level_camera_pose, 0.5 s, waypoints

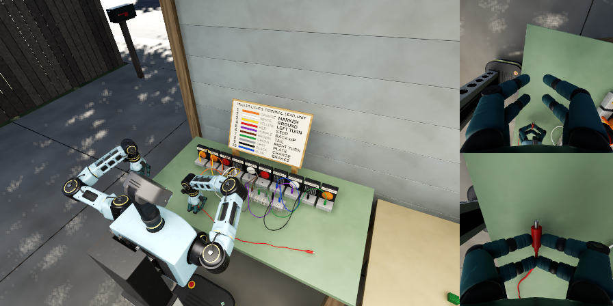R -271 1122 812, 5 100 -4, 48 1 88, 8, tips 19 -12 109, 19 12 109, -19 7 108, -19 -6 108. L -573 959 935, 0 100 0, 32 0 95, 19, tips 19 18 131, 19 -17 131, -19 -18 131, -19 17 131. Base. Camera 1154, -6 66 75, 100 9 0
R432780453505600496548501588008t500500500i500500500m500500500r500500500 L357740484500600500532500595019t500500500i500500500m500500500r500500500 B500500500

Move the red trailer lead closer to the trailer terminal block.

R431790454506600497546500589005t500499500i500499499m500503500r500497500 Li500499500
